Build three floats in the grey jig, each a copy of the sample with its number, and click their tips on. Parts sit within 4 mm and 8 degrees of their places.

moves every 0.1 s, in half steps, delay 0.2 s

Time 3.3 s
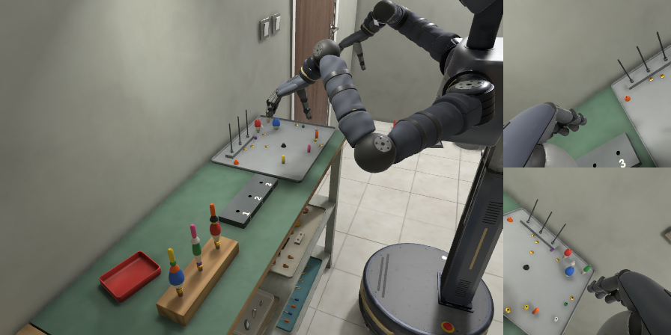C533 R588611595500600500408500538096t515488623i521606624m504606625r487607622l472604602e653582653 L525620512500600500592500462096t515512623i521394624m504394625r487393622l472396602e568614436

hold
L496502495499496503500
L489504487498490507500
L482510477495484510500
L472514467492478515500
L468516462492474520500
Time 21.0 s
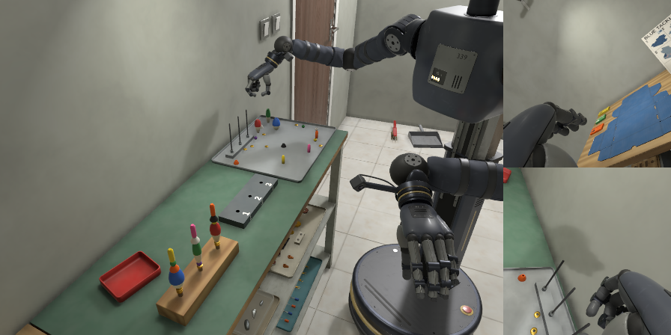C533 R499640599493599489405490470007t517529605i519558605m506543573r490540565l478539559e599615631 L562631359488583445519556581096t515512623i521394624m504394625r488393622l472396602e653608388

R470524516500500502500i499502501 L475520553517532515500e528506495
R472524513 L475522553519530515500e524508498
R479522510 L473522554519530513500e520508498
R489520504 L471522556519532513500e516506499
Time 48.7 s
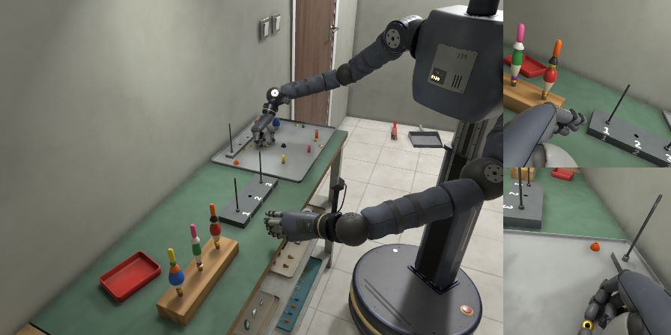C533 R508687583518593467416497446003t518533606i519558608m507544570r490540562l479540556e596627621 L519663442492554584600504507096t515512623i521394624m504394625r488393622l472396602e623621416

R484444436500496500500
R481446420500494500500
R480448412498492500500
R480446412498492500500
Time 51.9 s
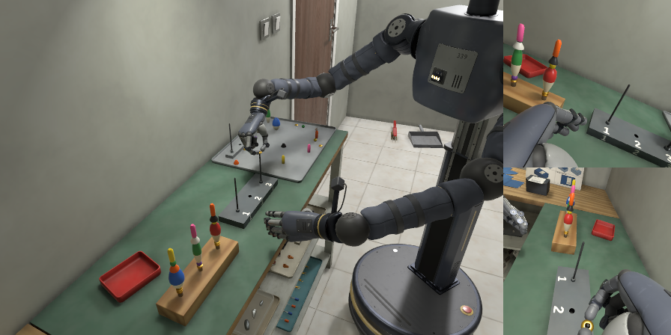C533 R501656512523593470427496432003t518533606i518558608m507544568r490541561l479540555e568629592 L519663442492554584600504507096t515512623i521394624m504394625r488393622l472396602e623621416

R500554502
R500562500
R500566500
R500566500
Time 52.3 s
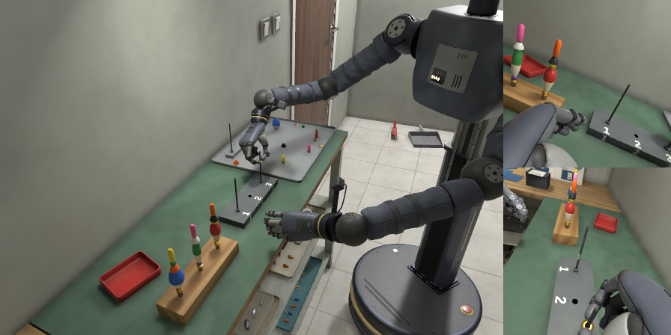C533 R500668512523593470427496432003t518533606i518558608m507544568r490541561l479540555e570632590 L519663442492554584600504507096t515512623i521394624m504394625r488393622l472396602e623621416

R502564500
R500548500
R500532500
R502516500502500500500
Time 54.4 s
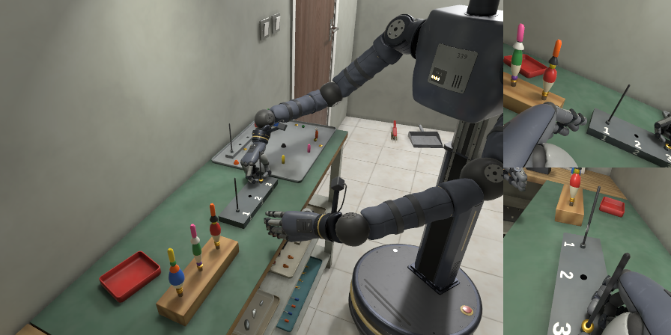C533 R500681512523593470427497432012t518528607i517566607m506544574r490540566l478540558e572635588 L519663442492554584600504507096t515512623i521394624m504394625r488393622l472396602e623621416

R504450532500498500500
R530470552500494500500
R553488566500490500500
R564500574500488500500
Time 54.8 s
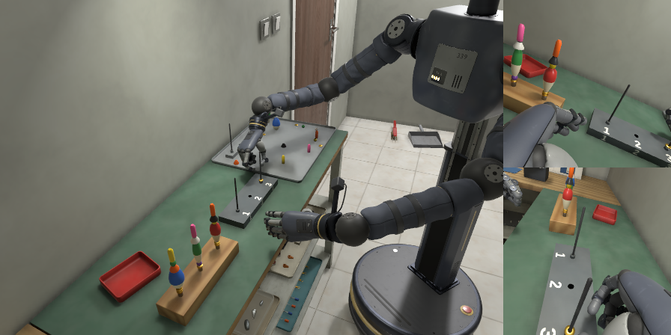C533 R500671519523593471427497431012t518528607i517566607m506543574r490540566l479539559e573632596 L519663442492554584600504507096t515512623i521394624m504394625r488393622l472396602e623621416

R571506577498488498500
R573508576500488498500
R570508575500488498500
R570508575500488498500
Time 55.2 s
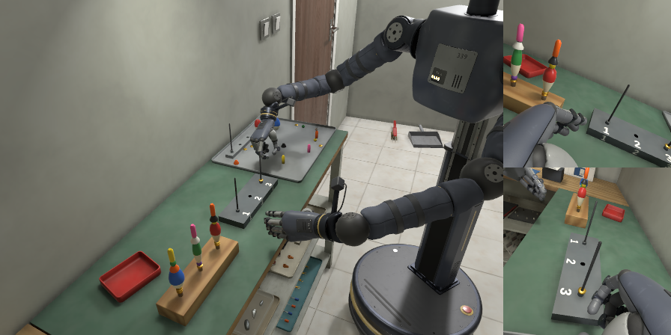C533 R515671535525593472433496426012t518528607i517566607m506543574r490540566l479539559e585628614 L519663442492554584600504507096t515512623i521394624m504394625r488393622l472396602e623621416

R571508577500488498500
R571508577500488500500
R572508574500488500500
R572508574500488498500
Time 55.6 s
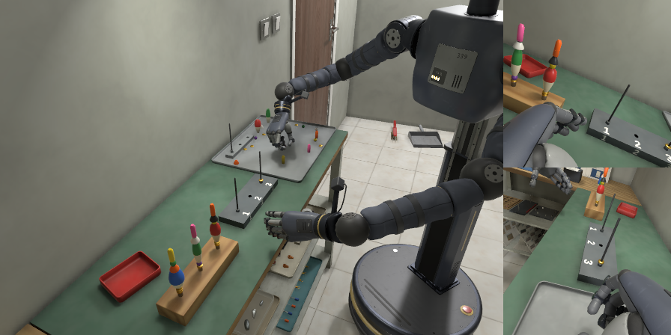C533 R530672552527593475440496420012t518528607i517566607m506543574r490540566l479539559e598620628 L519663442492554584600504507096t515512623i521394624m504394625r488393622l472396602e623621416

R571508577500488498500
R571510577502488498500
R572516572502488498500
R571524566500488498500
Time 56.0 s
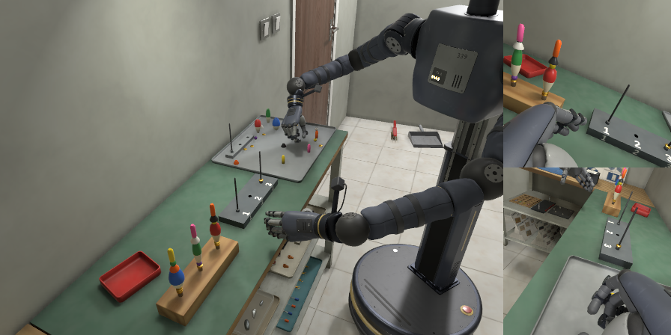C533 R546674569529593477447496415012t518528607i517566607m506543574r490540566l479539559e615616635 L519663442492554584600504507096t515512623i521394624m504394625r488393622l472396602e623621416

R560532550500492498500
R539538523500496498500
R519530507
R506514501502498500500
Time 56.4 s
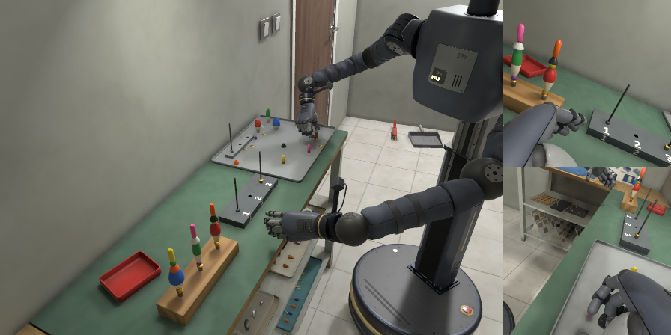C533 R560679581531593479453496412012t518528607i517566607m506543574r490540566l479539559e627617635 L519663442492554584600504507096t515512623i521394624m504394625r488393622l472396602e623621416

hold
hold
R506510497
R509522494
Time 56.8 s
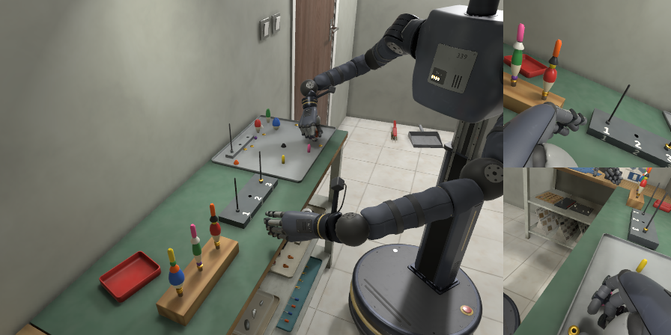C533 R562682581532593480454497411012t518528607i517566607m506543574r490540566l479539559e627617635 L519663442492554584600504507096t515512623i521394624m504394625r488393622l472396602e623621416

R511528494
R511530494
R507526495
R504518497
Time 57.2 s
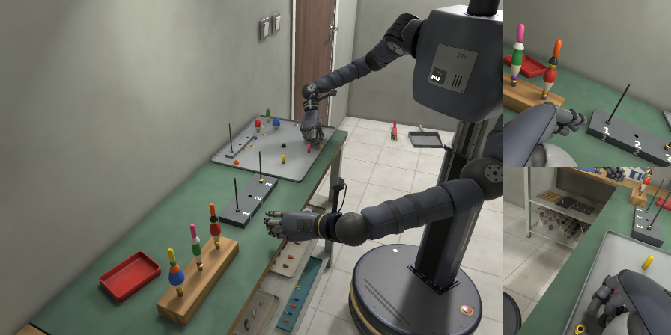C533 R564687580532593480454497411012t518528607i517566607m506543574r490540566l479539559e628620633 L519663442492554584600504507096t515512623i521394624m504394625r488393622l472396602e623621416

R502508500
R502502500
Rt499500500
hold
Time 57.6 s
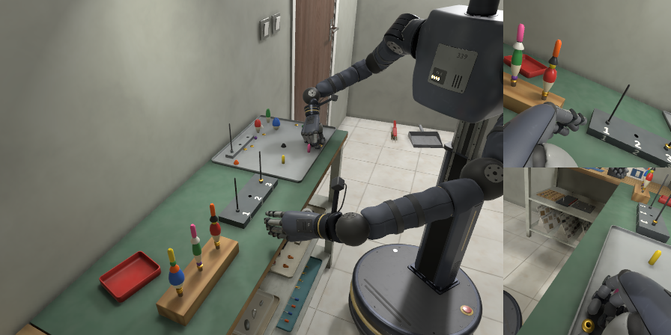C533 R565690580532593480454497411012t518528606i517566607m506543574r490540566l479539559e628621632 L519663442492554584600504507096t515512623i521394624m504394625r488393622l472396602e623621416

Rt500504500i501496500
Rt500505500i500495500
Ri500495500
Ri500495500
Ri501495500
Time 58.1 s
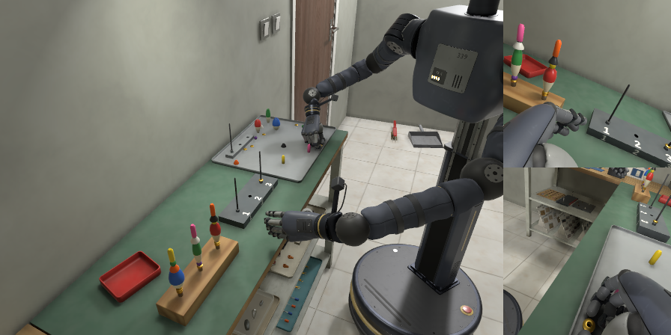C533 R565690580532593480454497411006t518532606i518562608m506543574r490540566l479539559e628621633 L519663442492554584600504507096t515512623i521394624m504394625r488393622l472396602e623621416

Rt500502500i501495500
Rt500503500i501495500
Rt500500499i500499499
Rt500502498i500497497m500500497r500500498l500500498
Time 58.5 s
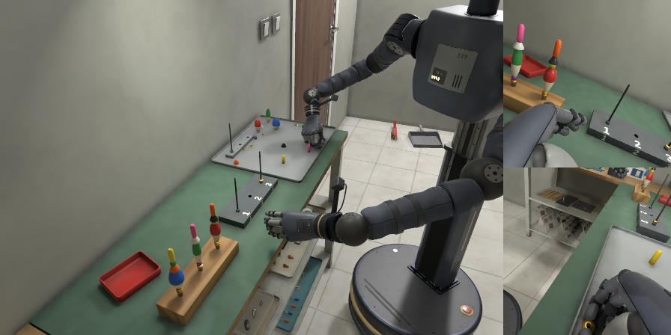C533 R565690580532593480454497411003t518533607i519558609m506543574r490540566l479539559e629621632 L519663442492554584600504507096t515512623i521394624m504394625r488393622l472396602e623621416

R500502500r500500497
Rt500504498i500496498m500500497r500500497l501500497
R500492500t500502499i501497499m500500497r500500497
R500482500t500501500m500500497l500501498
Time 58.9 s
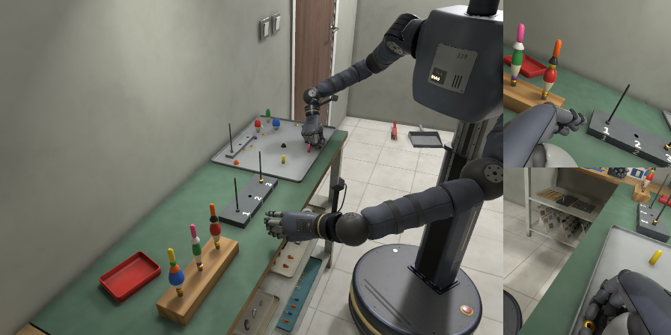C533 R565690580532593480454497411002t518534606i518558608m506544571r490540563l479539557e628621632 L519663442492554584600504507096t515512623i521394624m504394625r488393622l472396602e623621416

R500474500m500500497r500501498
R495468497i500497499e498482511
R478460480500504500500r500501499e479484510
R456454461500508500500
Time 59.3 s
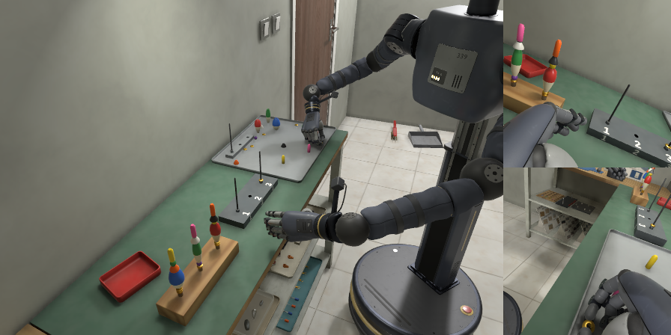C533 R564685580532593480454497411003t518533607i519558608m506544568r490540561l479540555e629618634 L519663442492554584600504507096t515512623i521394624m504394625r488393622l472396602e623621416

R438456448500508500500
R428460440500510500500
R426460438498510500500
R428460438498510500500
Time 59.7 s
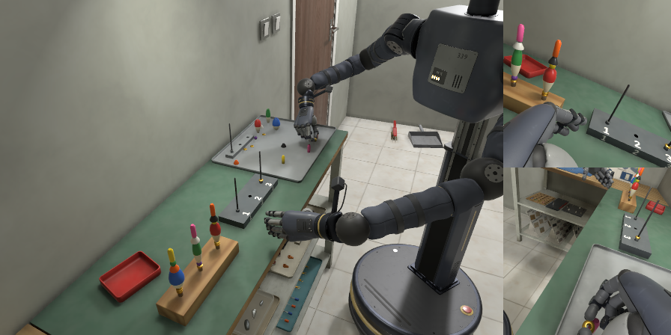C533 R552676569530593479449497414003t518533607i518558608m506544567r490541560l479540555e617617634 L519663442492554584600504507096t515512623i521394624m504394625r488393622l472396602e623621416

R430460439500512500500t500502498
R428460440500512500500t500503498i501496498l500500499
R428460438498510502500m500501499r499501499
R426460438498510502500r499501498l500501498
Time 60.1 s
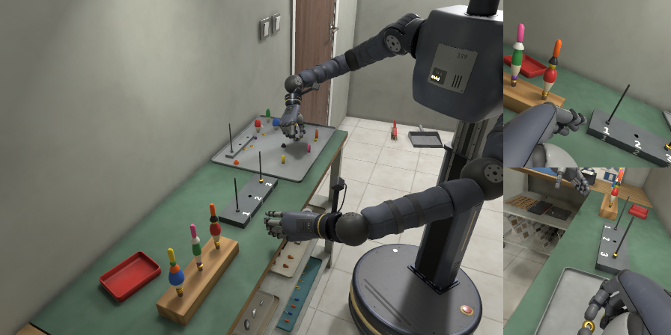C533 R535667555529592476442497419002t518533606i518558608m506544567r490541560l479540555e599616630 L519663442492554584600504507096t515512623i521394624m504394625r488393622l472396602e623621415

R428460438500512500500m500500498
R428460438500512500500m500500498r500501498
R428460438500512502500
R428460438498512502500
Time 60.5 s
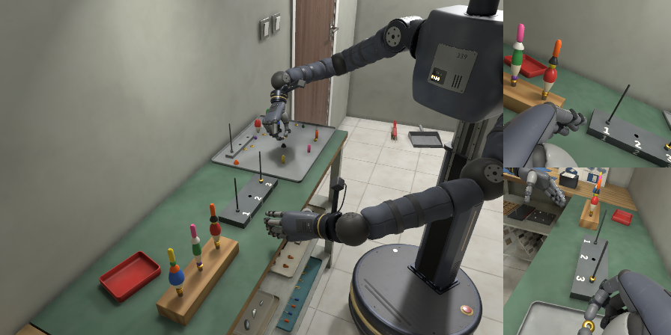C533 R519658541527592474436497423003t518533606i519558608m506544565r490542558l478541553e584619620 L519663442492554584600504507096t515512623i521394624m504394625r488393622l472396602e623621415

R428460438498510502500
R432462437500510502500
R441470433500510502500
R456484435500510502500
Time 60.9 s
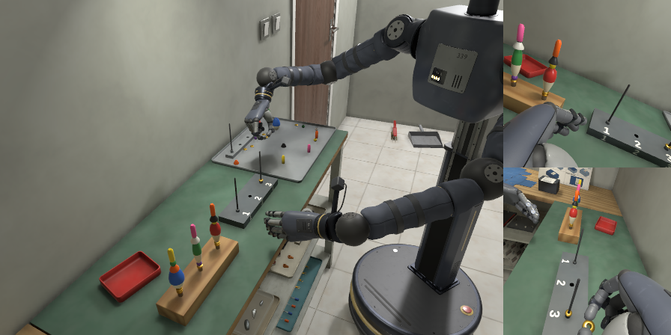C533 R503649527525593471430497429003t518533606i519558608m506544565r490542558l478541553e570622605 L519663442492554584600504507096t515512623i521394624m504394625r488393622l472396602e623621415

R481500449
R504514465
R509512484
Rt499502499i500497499m500500501r500500501
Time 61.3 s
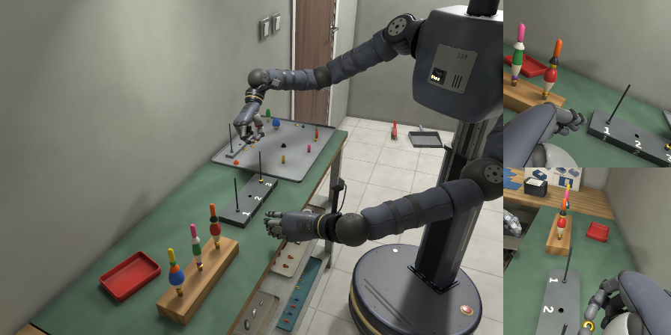C533 R497649515523593471427497432003t518533606i519558608m506544565r490542558l478541553e564623595 L519663442492554584600504507096t515512623i521394624m504394625r488393622l472396602e623621416

Rm500500502l501499501
Rt500502499r500499502
R502500498m500500502l500499501
R505504493
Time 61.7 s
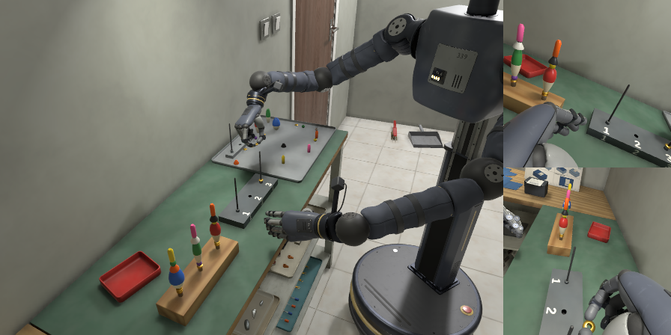C533 R498649515523593471427496432003t517533607i518558608m506544566r490542559l479540554e564623595 L519663442492554584600504507096t515512623i521394624m504394625r488393622l472396602e623621416

R510508488
R514508485
R512508486
R508508490
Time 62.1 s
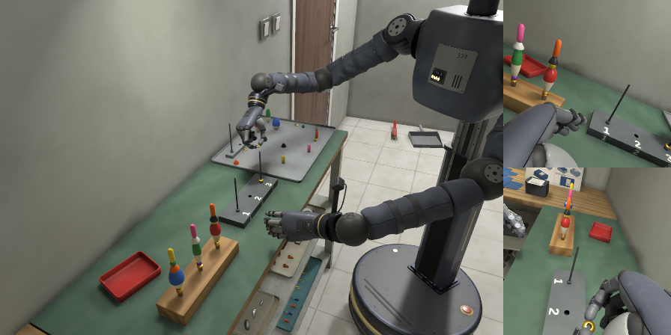C533 R500651513523593471427496432003t518533607i518558608m506544567r490541560l478540554e565624594 L519663442492554584600504507096t515512623i521394624m504394625r488393622l472396602e623621416

R503510495
R502512498
R500512500
R500512500
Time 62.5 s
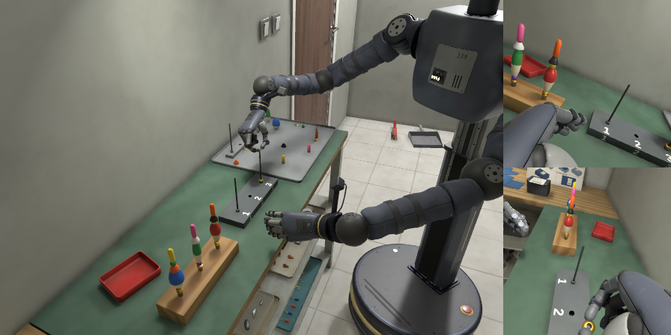C533 R501653511523593471427496432003t518533607i518558608m506544567r490541560l478540554e566626594 L519663442492554584600504507096t515512623i521394624m504394625r488393622l472396602e623621416

R500514500
R500520500
R500526500
R500538500
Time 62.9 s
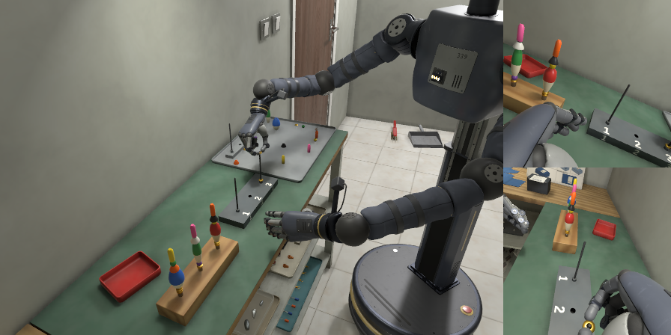C533 R501657511523593471427497432003t518533607i518558608m506544567r490541560l478540554e566627593 L519663442492554584600504507096t515512623i521394624m504394625r488393622l472396602e623621416

R500550500
R502560500
R502564500500502500500
R500564500
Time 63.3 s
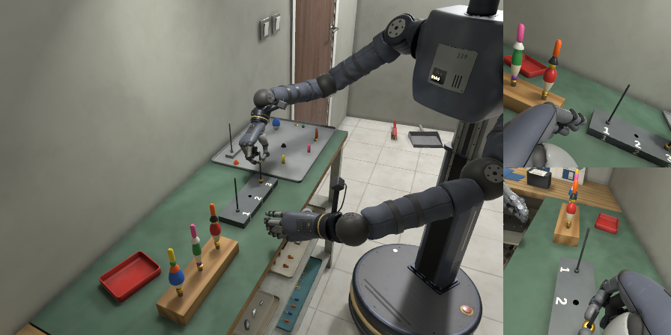C533 R501667511523593470427497432003t518533607i518558608m506544567r490541560l478540554e569630592 L519663442492554584600504507096t515512623i521394624m504394625r488393622l472396602e623621416

R500560500
R500546500
R502530500
R500514500
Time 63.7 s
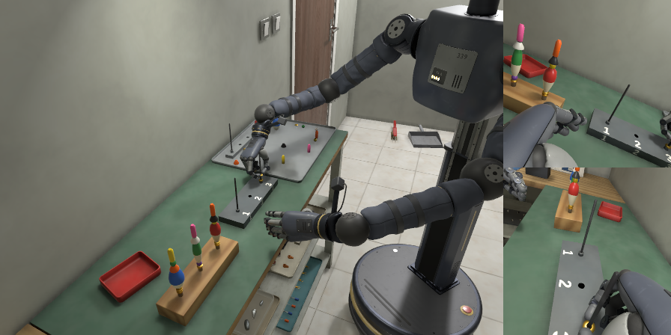C533 R501680511523593470426497432003t518533607i518558608m506544567r490541560l478540554e571634589 L519663442492554584600504507096t515512623i521394624m504394625r488393622l472396602e623621416

hold
hold
hold
Rt500501499i500498499
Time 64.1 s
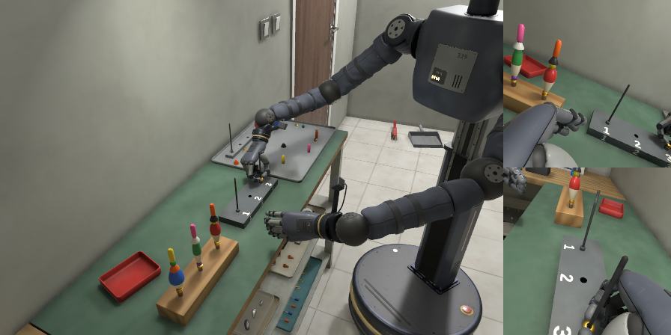C533 R501682511523593470426496433003t518533606i518558608m506544567r490541560l478540554e571634589 L519663442492554584600504507096t515512623i521394624m504394625r488393622l472396602e623621416

Rt499500500i500499500
Rt500498500i500502500
Rt500497500i500503500
Rt500495502i499504500
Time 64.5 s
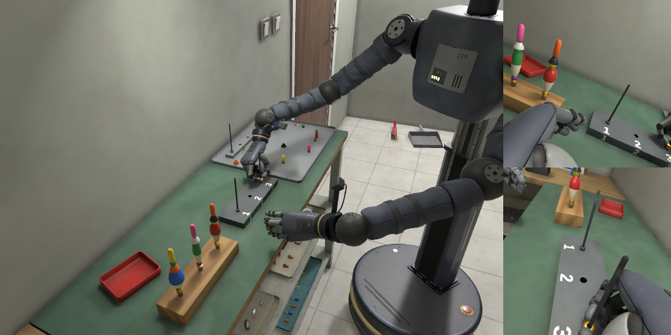C533 R501682511523593470426496433003t518533606i518558609m506544567r490541560l478540554e571634589 L519663442492554584600504507096t515512623i521394624m504394625r488393622l472396602e623621416

Rt500495500i499507499m500500502r500500502l500500502
Rt500498499m500499503
Rm500499505r500500503
Rm500500504l501500502
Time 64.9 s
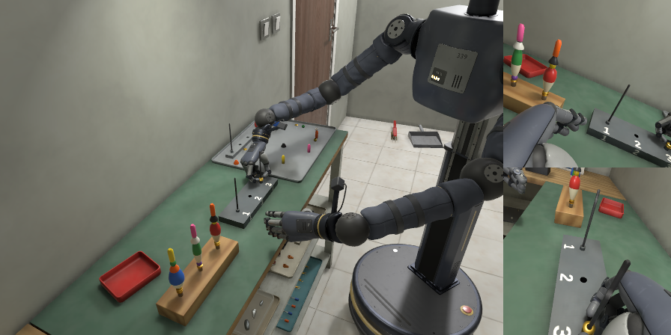C533 R501682511523593470426497433012t518527606i517565608m506544569r490541561l478540556e571634589 L519663442492554584600504507096t515512623i521394624m504394625r488393622l472396602e623621416

Rm500500503r500500502
R499488504r500500502
R494470509i500499500m500500501l500500502
R489452516
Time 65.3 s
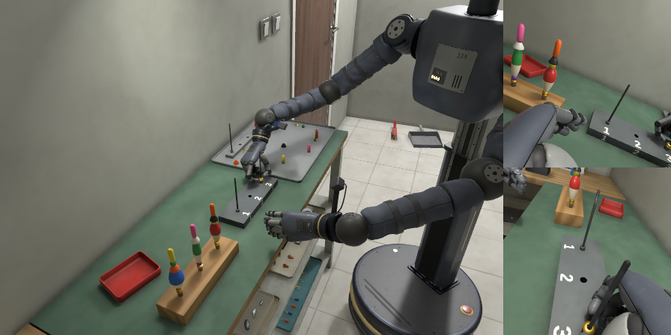C533 R501681511523593470426497433012t518528606i517567608m506543573r490541564l479540557e571634589 L519663442492554584600504507096t515512623i521394624m504394625r488393622l472396602e623621416

R487442519r500499501
R489450526500508500500l501499501
R492470534500522500500r500499501
R499488539500532498500
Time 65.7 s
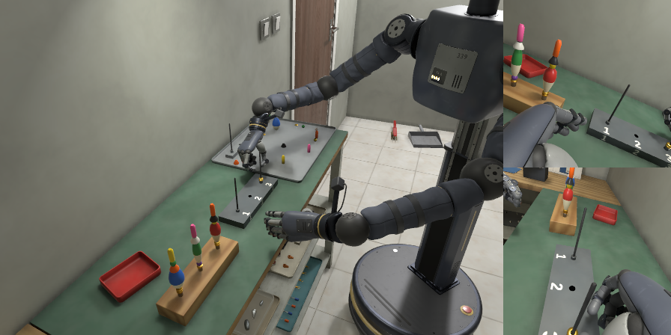C533 R498670516522593470425496435012t518528606i517566608m506543574r490540565l478539559e569630593 L519663442492554584600504507096t515512623i521394624m504394625r488393622l472396602e623621416

R503498538500534500500
R503502538500536500500
R502504536500538500500
R504506534500536500500
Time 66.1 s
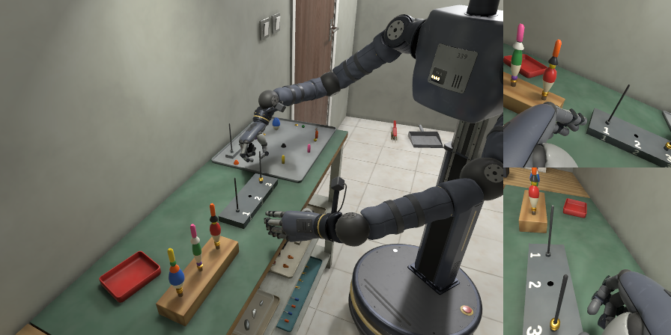C533 R497669524513593465410497456012t518528606i517566608m506543574r490540566l479539560e575630602 L519663442492554584600504507096t515512623i521394624m504394625r488393622l472396602e623621416

R502504536500536500500
R502504536500538500500
R504504536500538500500
R504504534500536500500
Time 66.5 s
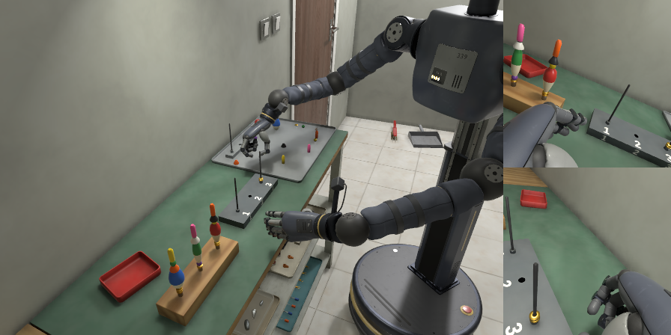C533 R498670532503593463401496484012t518528606i517566608m506543574r490540566l479539560e582633606 L519663442492554584600504507096t515512623i521394624m504394625r488393622l472396602e623621416

R502504534500536500500
R502506534500536500500
R504504534500536500500
R504504534502536500500e519516493
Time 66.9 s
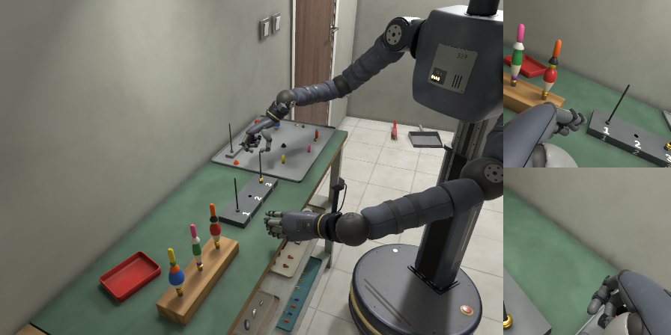C533 R498671540492592463401496512012t518528606i517566608m506543574r490540566l479539560e589637606 L519663442492554584600504507096t515512623i521394624m504394625r488393622l472396602e623621416

R502504536502538500500
R502504536500538500500
R502506536500536500500
R504506536500536500500
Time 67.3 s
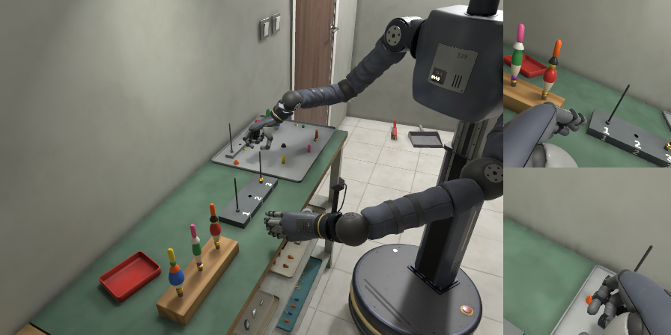C533 R498671549482592467408496540012t518528606i517566608m506543574r490540566l479539560e593641604 L519663442492554584600504507096t515512623i521394624m504394625r488393622l472396602e623621416

R504504536500536500500
R502504534502536500500
R502504534502538498500e500512480
R502504534500538500500
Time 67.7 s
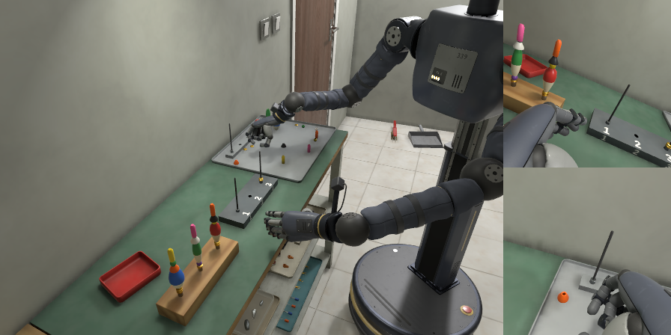C533 R498672557473592473423496564012t518528606i517566608m506543574r490540566l479539560e596645600 L519663442492554584600504507096t515512623i521394624m504394625r488393622l472396602e623621416

R500504533500536500500
R502504532502536500500
R502504534502536500500
R502504532500536500500
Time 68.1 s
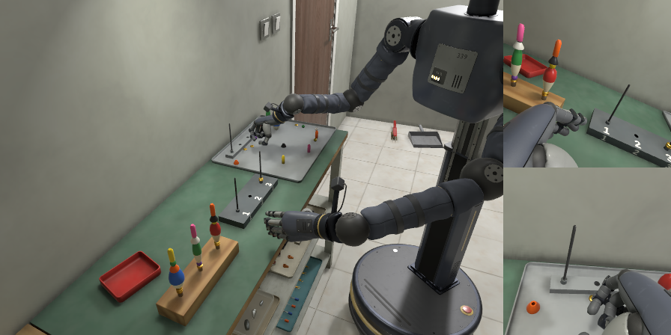C533 R498673565467593482444496583012t518528606i517566608m506543574r490540566l479539560e596648595 L519663442492554584600504507096t515512623i521394624m504394625r488393622l472396602e623621416

R502504532500538500500
R502504532500538500500e486504478
R500502535500536500500
R500504535502536500500
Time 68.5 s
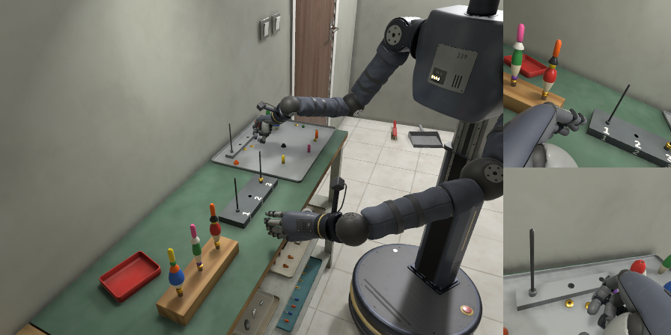C533 R499674573463592491470497595012t518528606i517566608m506543574r490540566l479539560e594649589 L519663442492554584600504507096t515512623i521394624m504394625r488393622l472396602e623621415

R502504532502538500500
R500508535500536500500
R494518536500536498500
R489528530500530498500
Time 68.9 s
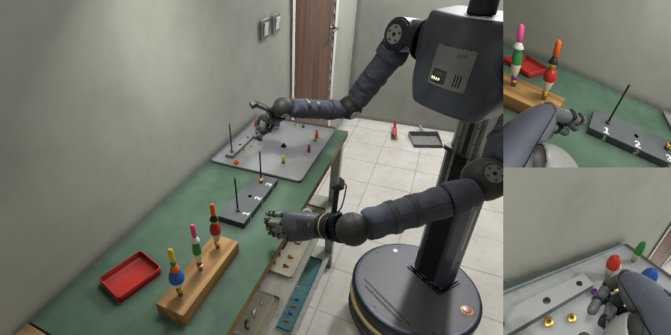C533 R499675581462592502498497600012t518528606i517566608m506543574r490540566l479539560e591650584 L519663442492554584600504507096t515512623i521394624m504394625r488393622l472396602e623621415

R487536519500516500500
R489530508500506500500
R494512503
hold
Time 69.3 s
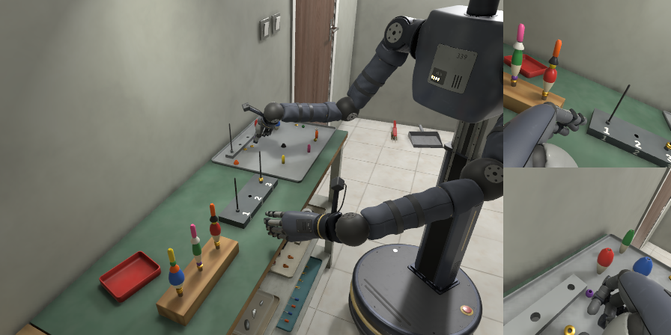C533 R496682586464593508513497599012t518528606i517566608m506543574r490540566l479539560e587649580 L519663442492554584600504507096t515512623i521394624m504394625r488393622l472396602e623621415

R502500500
hold
hold
R494510503
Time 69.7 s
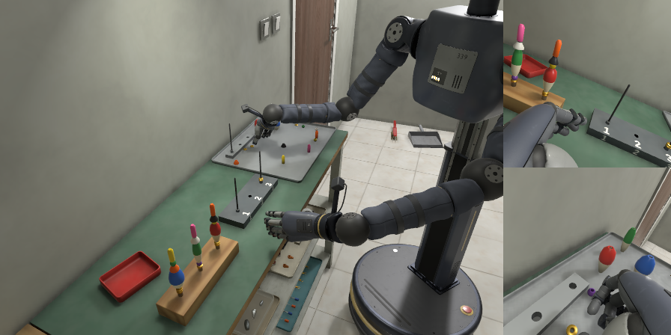C533 R496683586464593508513497599012t518528606i517566608m506543574r490540566l479539560e587649580 L519663442492554584600504507096t515512623i521394624m504394625r488393622l472396602e623621415

R487520506
R485526505
R487530504
R491524504
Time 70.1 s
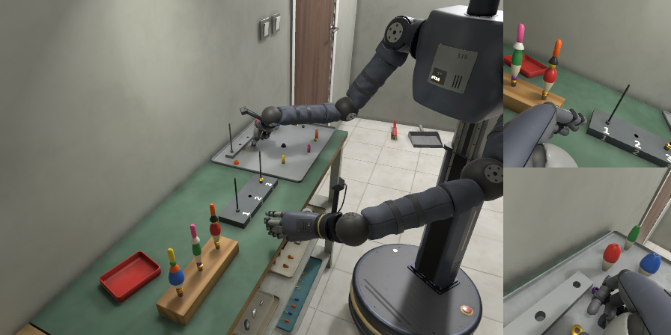C533 R494686587464593508513497599012t518528606i517566608m506543574r490540566l479539560e586648579 L519663442492554584600504507096t515512623i521394624m504394625r488393622l472396602e623621415

R496516501e496496503
R500508500
hold
hold
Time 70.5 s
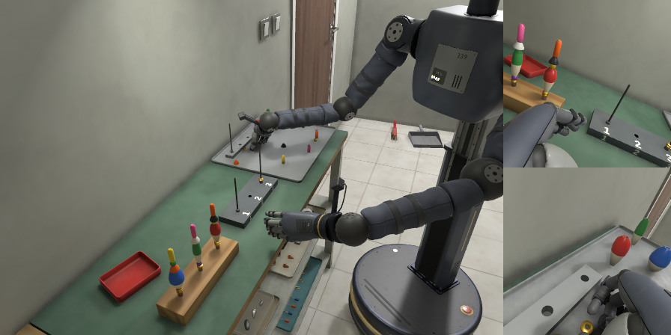C533 R492690587463593508513497599012t518528606i517566608m506543574r490540566l479539560e585648579 L519663442492554584600504507096t515512623i521394624m504394625r488393622l472396602e623621416

Rt500505500i501495500
hold
Ri501495500
Ri500495500
Rt500501500i500495500
